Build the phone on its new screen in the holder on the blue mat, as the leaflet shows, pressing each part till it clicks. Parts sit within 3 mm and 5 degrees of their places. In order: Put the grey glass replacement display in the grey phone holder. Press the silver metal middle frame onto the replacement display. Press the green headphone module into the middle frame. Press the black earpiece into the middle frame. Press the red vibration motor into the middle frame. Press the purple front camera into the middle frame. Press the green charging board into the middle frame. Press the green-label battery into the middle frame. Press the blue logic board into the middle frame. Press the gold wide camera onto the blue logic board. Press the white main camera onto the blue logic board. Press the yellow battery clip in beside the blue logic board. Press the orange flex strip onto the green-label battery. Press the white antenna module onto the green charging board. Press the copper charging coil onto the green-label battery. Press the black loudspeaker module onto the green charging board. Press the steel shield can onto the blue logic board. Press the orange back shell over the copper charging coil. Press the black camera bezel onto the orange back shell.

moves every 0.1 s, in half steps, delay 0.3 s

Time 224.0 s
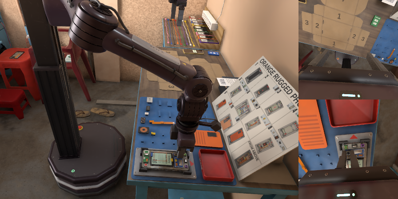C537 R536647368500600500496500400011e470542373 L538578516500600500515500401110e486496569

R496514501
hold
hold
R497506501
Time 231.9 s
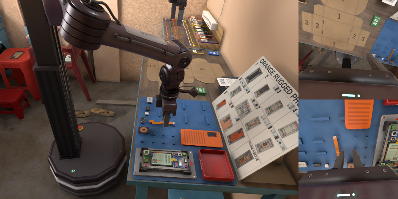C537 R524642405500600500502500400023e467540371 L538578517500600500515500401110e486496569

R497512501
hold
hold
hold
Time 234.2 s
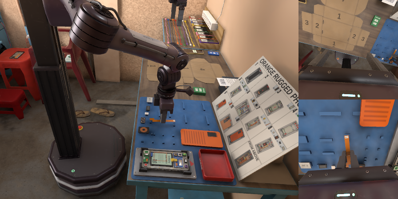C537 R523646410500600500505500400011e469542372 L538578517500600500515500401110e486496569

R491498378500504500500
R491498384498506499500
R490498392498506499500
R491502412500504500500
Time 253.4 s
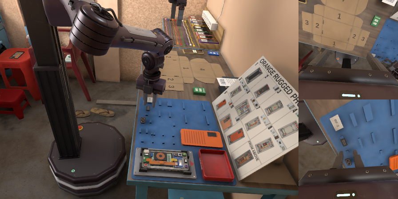C537 R509643431500600500596500470028e471545374 L538578517500600500515500401110e486496569

hold
hold
hold
R498506499
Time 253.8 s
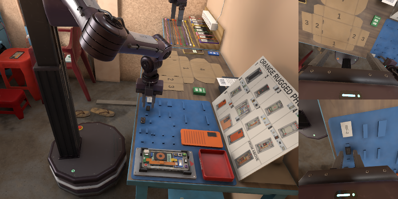C537 R508649435500600500600500491028e474549377 L538578516500600500515500401110e486496569

R498512499500502500500
R497510501
R497504501501502498472
hold
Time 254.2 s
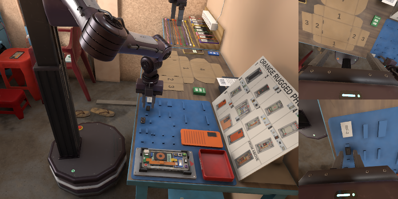C537 R508649435500600500600500491028e474549377 L538578517500600500515500401110e486496569

R497500501500500500500
hold
R497498501
hold
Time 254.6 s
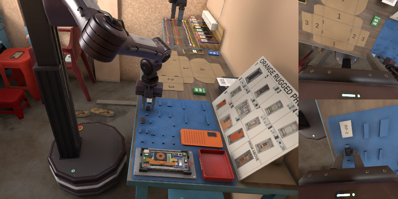C537 R508651435500600500599500490024e474550377 L538578516500600500515500401110e486496569

hold
R497488501
R497474497
R498456482
R498446457500498500500
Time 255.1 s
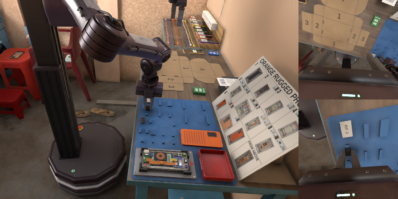C537 R508651435500600500600500490015e474550377 L538578516500600500515500401110e486496569

R497460418
R493482383500498500500
R494494368500498500500
R496498369500498500500
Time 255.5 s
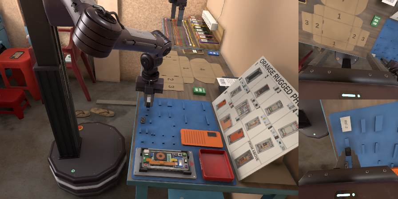C537 R508642430500600500600500491015e470544373 L538578517500600500515500401110e486496569

R496498369498496499500
R495498371
R496498375500498500500
R494500381500498500500
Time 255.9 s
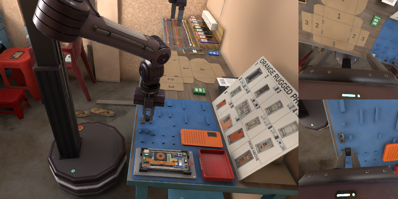C537 R507640402500600501600500492015e454533367 L538578516500600500515500401110e486496569

R496504399
R495510424498498499500
R498518459
R498522487
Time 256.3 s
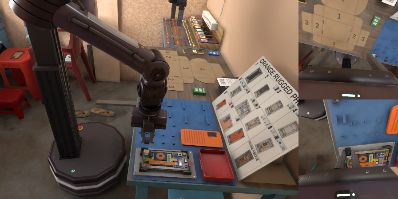C537 R507641374500600501600500495015e447527365 L538578517500600500515500401110e486496569

R498514499
hold
hold
hold
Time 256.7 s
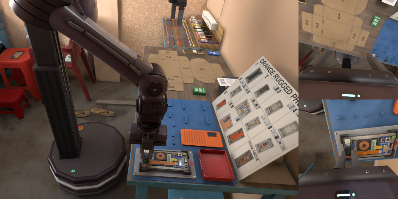C537 R506645362500600500600500496015e448528365 L538578516500600500515500401110e486496569

R497502501
R499506502
R499506502
R497506503
R497512503
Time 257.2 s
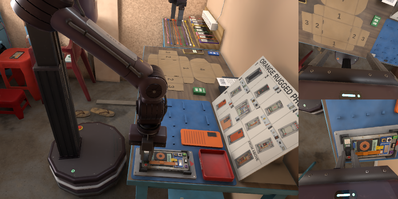C537 R506645362500600500600500495015e448528365 L538578516500600500515500401110e486496569

R497516501
R497520501
R497524501
R497530503502498501500
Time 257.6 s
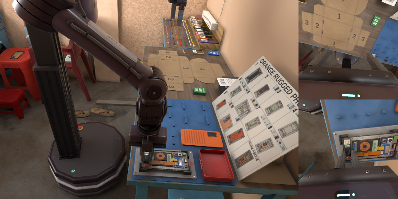C537 R506646362500600500600500495016e449529366 L538578517500600500515500401110e486496569

R497532503
R497534503
hold
hold
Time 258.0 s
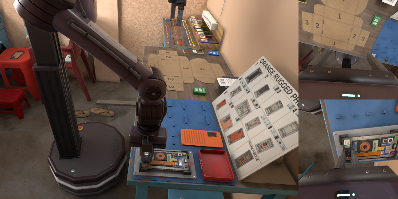C537 R506647362500600500600500496016e450529366 L538578517500600500515500401110e486496568

R497516503
R495502502502500501510
R497498503502500501506
hold
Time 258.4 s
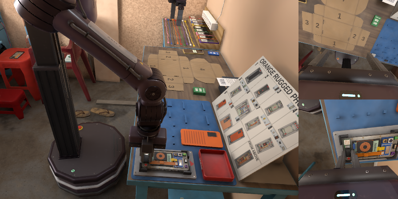C537 R506647362500600500600500496016e450530366 L538578517500600500515500401110e486497568

hold
hold
hold
R497496501
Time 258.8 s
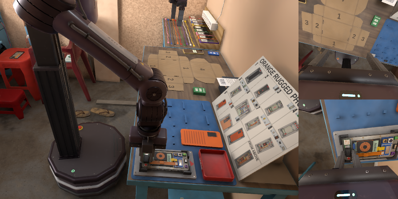C537 R507647362500600500600500496025e449529366 L538578516500600500515500401110e486497568

R497488501
R498476506500500500516
R498468529
R500466559
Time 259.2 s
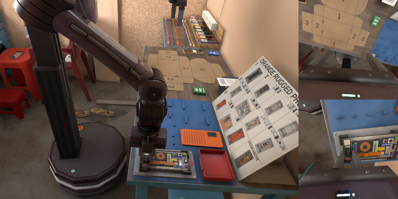C537 R506647362500600500600500496022e449529366 L538578516500600500515500401110e486496569

R502478594
R503494622
R505500634
R503500633
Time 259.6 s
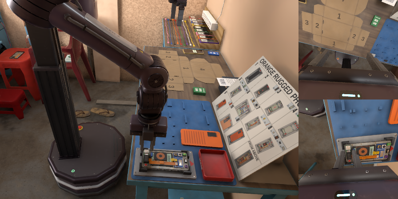C537 R507641371500600500600500496024e447526365 L538578516500600500515500401110e486496569

R503498633
R503498635e566544517
R503498633e576550530
R506498632e583554541
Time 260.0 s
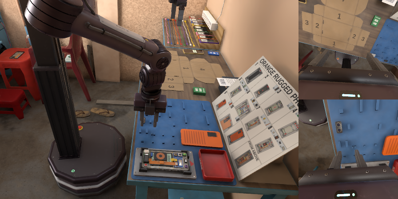C537 R508641401500600500600500496038e453532366 L538578517500600500515500401110e486496569

R500502630e586554550
R504504620
R502520594
R500534566
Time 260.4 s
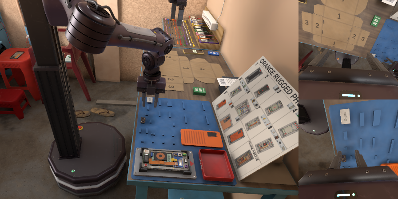C537 R509640430500600500600500496038e468542372 L538578516500600500515500401110e486496569

R496536535
R498528512
R497514501
hold
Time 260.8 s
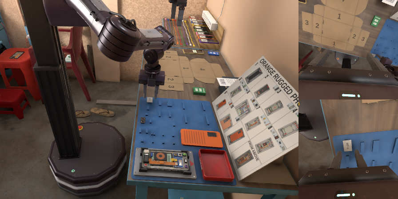C537 R510646449500600500600500496038e483553383 L538578517500600500515500401110e486496569

hold
R499498502
R499500502
R497506501
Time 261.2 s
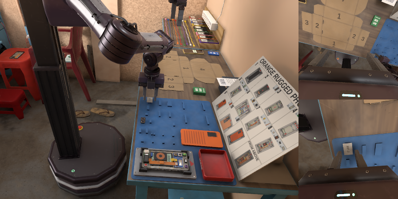C537 R510649449500600500600500496038e483555385 L538578516500600500515500401110e486496569

R498512499498498499500
R498510499
R497504501500500500485
hold
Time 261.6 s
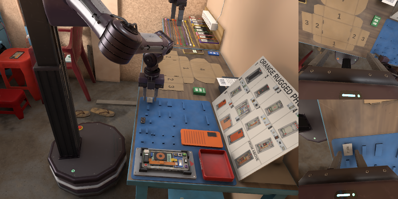C537 R510650449500600500600500496038e483555385 L538578517500600500515500401110e486496569

R499500502
hold
hold
hold
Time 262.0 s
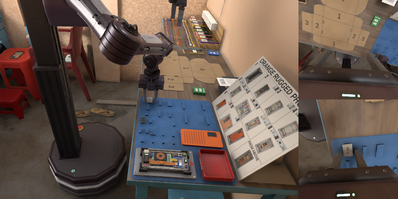C537 R510651449500600500600500496033e483556385 L538578516500600500515500401110e486496569

R497496501500500500494
R497486501
R498474499
R501456485
R506446466
R517458430
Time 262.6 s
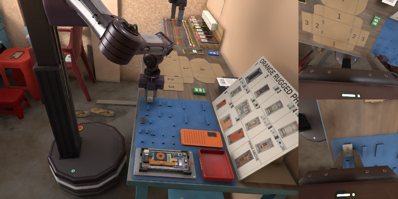C537 R510650449500600500600500496026e483555385 L538578516500600500515500401110e486496569

R526476397
R529490383
R530498381
R531498379
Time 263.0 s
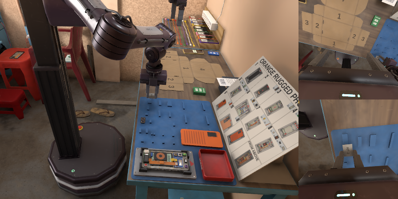C537 R513641440500600500600500496026e479549379 L538578517500600500515500401110e486496569

R531498379499500497500
R530498381
R530498381
R530498381
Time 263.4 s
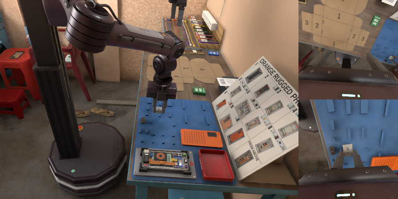C537 R520640413499600500600501496026e467541371 L538578516500600500515500401110e486496569

R530498381
R528498387
R526500397
R520506416e534512512
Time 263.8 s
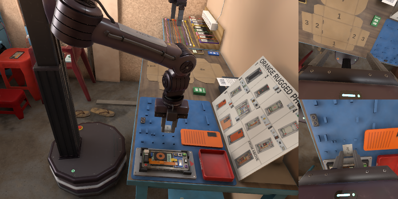C537 R527640386500600500600500496026e462538369 L538578516500600500515500401110e486496569

R513516439
R508520467
R500522489
R497512501
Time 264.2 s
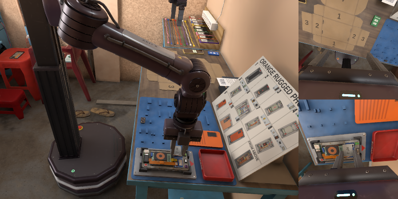C537 R533641363500600501600500496026e466539370 L538578516500600500515500401110e486496569

R497502503
hold
hold
R499502502
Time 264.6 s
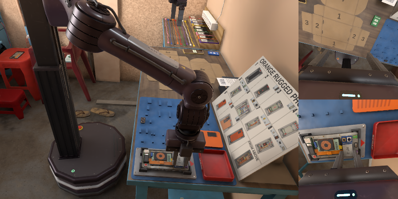C537 R534645358500600500600500496026e469541372 L538578516500600500515500401110e486496569

R499506502
R497506503
R497504503500500500510
R497500501500500500506
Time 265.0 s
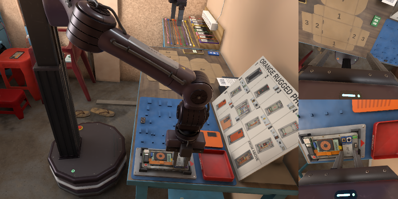C537 R534646358500600500600500496026e469542372 L538578516500600500515500401110e486496569

hold
hold
R497498503
R497492503
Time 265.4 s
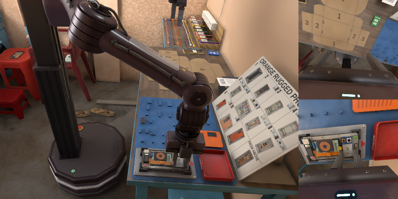C537 R534647358500600500600500496028e469542372 L538578517500600500515500401110e486496569

R497486503
R498488512
R498494518
hold
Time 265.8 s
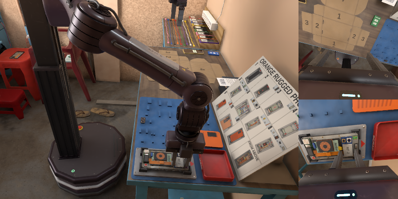C537 R534646359500600500600500496032e469542372 L538578516500600500515500401110e486496569

R499498504
R499498504500500500468
R497498503
hold
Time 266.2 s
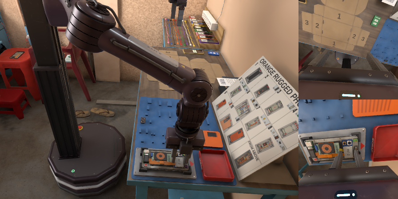C537 R534646361500600500600500496032e469541372 L538578517500600500515500401110e486496569

hold
hold
hold
hold
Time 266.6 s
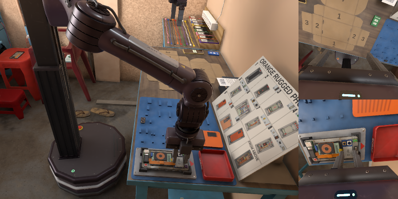C537 R534646361500600500600500496018e469541372 L538578516500600500515500401110e486496569

R497502501
R497508501
R497510501
R497508501
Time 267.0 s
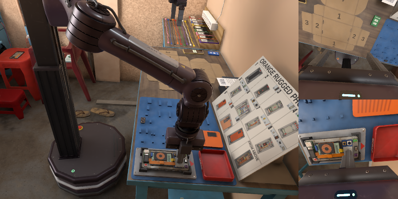C537 R534646361500600500600500496000e469541372 L538578516500600500515500401110e486496569

R497514503
R497518503
R497524503
R497528503
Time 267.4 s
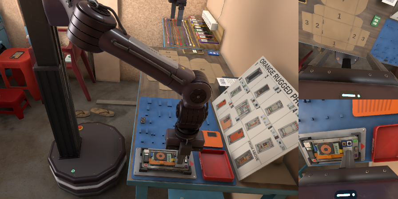C537 R534647361501600500600499496000e469542372 L538578517500600500515500401110e486496569

hold
hold
hold
R497502501
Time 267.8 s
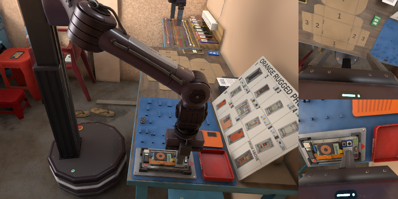C537 R534647361501600500600499496000e470543373 L538578517500600500515500401110e486496568

R499478504502504501540
R515470524502526501540
R530472547503550499540
R540482561503566499540
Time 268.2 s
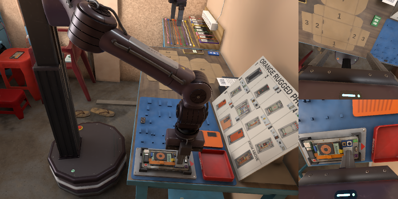C537 R534647361500600500600500496000e470543373 L539578516500600500515500401110e486497568

R543492562504574501540
R550498563506582502540
R550500561505590504540
R548500562505590504531
